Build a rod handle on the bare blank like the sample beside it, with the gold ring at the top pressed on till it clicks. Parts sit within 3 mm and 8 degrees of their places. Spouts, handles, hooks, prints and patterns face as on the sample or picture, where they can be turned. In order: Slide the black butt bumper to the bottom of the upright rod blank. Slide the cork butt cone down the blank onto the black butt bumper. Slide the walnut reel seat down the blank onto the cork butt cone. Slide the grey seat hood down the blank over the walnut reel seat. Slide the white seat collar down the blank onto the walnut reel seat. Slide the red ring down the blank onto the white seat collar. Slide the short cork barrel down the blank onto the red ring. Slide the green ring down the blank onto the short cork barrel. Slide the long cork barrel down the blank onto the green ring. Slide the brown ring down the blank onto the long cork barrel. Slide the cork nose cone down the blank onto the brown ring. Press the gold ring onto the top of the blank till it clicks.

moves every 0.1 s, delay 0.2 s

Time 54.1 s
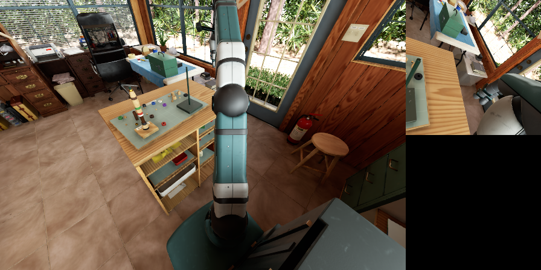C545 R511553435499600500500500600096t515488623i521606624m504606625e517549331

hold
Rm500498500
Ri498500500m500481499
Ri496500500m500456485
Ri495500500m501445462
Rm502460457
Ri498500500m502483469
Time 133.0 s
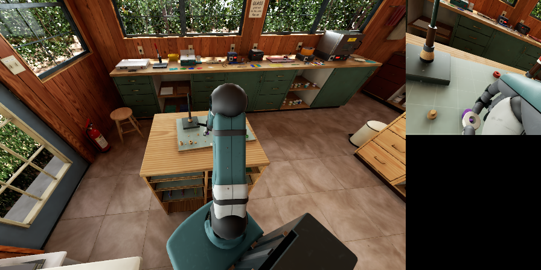C545 R502661422472596509531500595011t517527606i518563608m507544566e515547329

R485461529
R485461529500498501500
R485460528501498500500
R486460528501498500500
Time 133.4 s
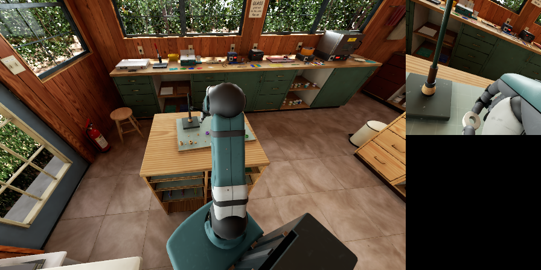C545 R496643434472596508527500596011t517527606i518563608m507544566e513546328

R486460528500498500500
R485461529500498500500
R483462528
R480465524501498501500t500502499m500500499
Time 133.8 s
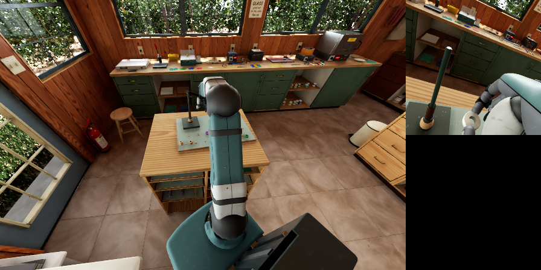C545 R490625447472596507524500597011t517527606i518563608m507544566e511549331

R478469520501497500500
R481478513500497500500t500501499i500497499
R487487507
R494494503
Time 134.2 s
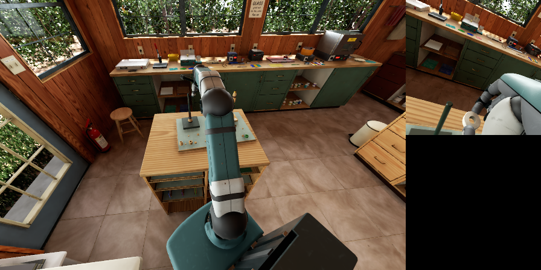C545 R481610457471596506521500598011t518527606i518563608m507544565e508555338

hold
hold
hold
R493501502500499500500
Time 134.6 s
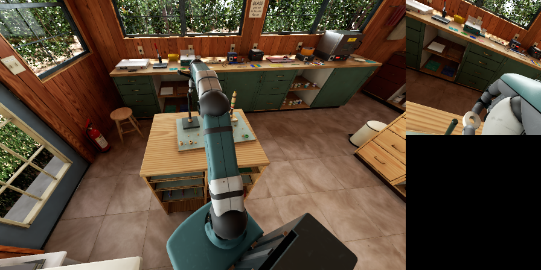C545 R478607459471596505520500598011t518527606i518563608m507544565e507558340

R487503503500498500500
R487505502500498500500
R492505501
R497506500
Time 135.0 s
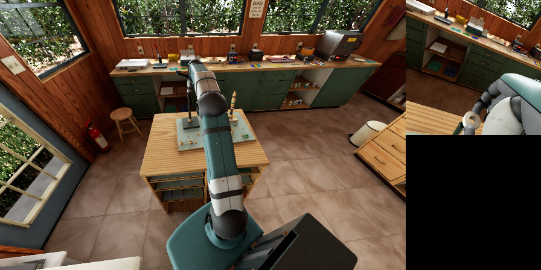C545 R475608460471596505518500598011t518527606i518563608m507544565e506559341

R499509500
R500510500
R500509500
hold
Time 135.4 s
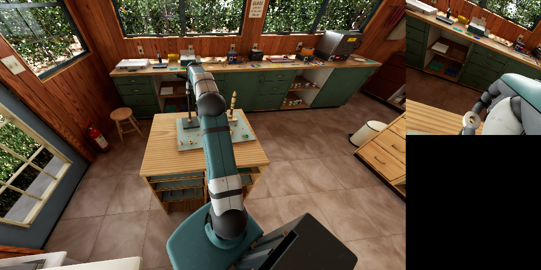C545 R473611460471596505517500598011t518527606i518563608m507544565e505560342

R500502500
hold
hold
R500503500501503502500
R501506500502506505500
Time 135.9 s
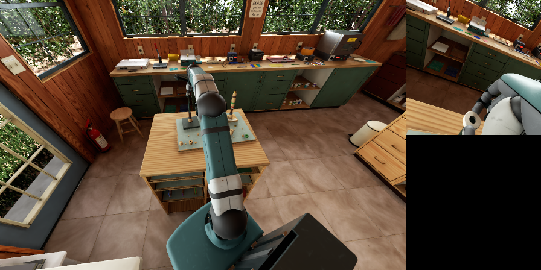C545 R473613460471596505517500598011t518527606i518563608m507544565e505560342

R501511499502509508500
R501516499502510510500
R501524500502508507500
R500531500502504504500i501496498
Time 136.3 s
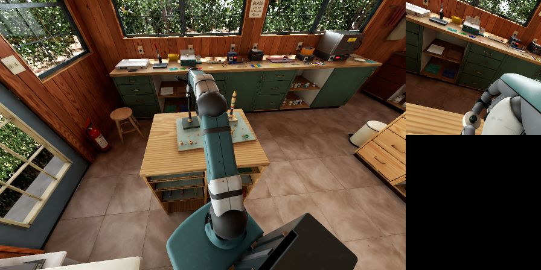C545 R473615460465593509525500597011t518527606i518563608m507544565e505558340

R500535500
R500536500
R500536500
R500536500
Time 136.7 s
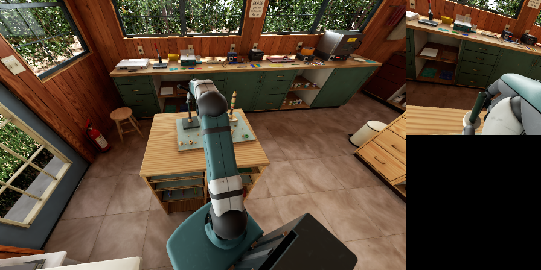C545 R473628460459590514532500595011t518527606i518563608m507544565e505559341

R501535500
R501531500
R500522500
R500514500
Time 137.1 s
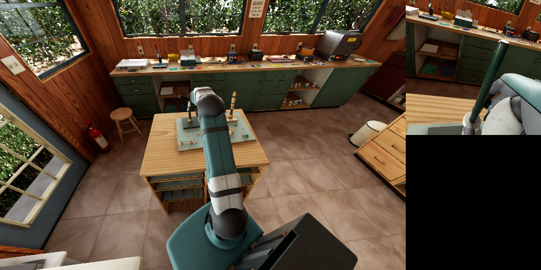C545 R473644460459590514532500595011t518527606i518563608m507544565e504563345

hold
R501502500
Rt499502500m500501499
R500502500t499503499i501495498
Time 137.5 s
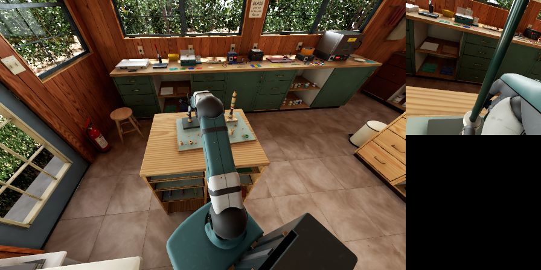C545 R473650460459590515532499595011t518527606i518562607m507544565e504566347

Rt499504499m500501499
Rt499501503i499498504
Rt501492512i497511515m500499502
Rt498476518i496531518m500498506
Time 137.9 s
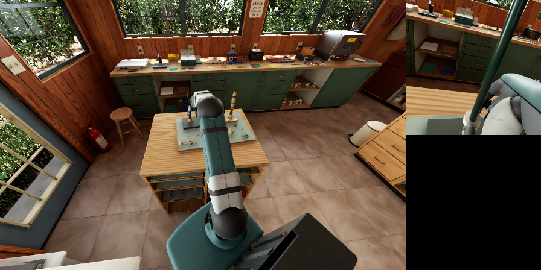C545 R473650460459590515532499595011t518528606i518562607m507545564e504566347

Rt498468514i498538510m500498508
Rt500470505m500499507
Rt499483499i501510499m499500505
Rt499492498i501506499
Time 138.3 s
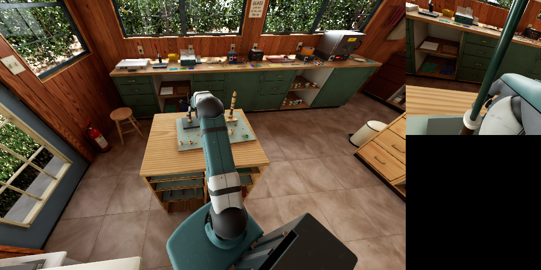C545 R473651460459590514532500595047t517506625i514592626m507543569e504566347

Rm500501501
Rt499503501i500495501
R506499498500501500500t499511501i500487501
R514498496500502500500i500488501
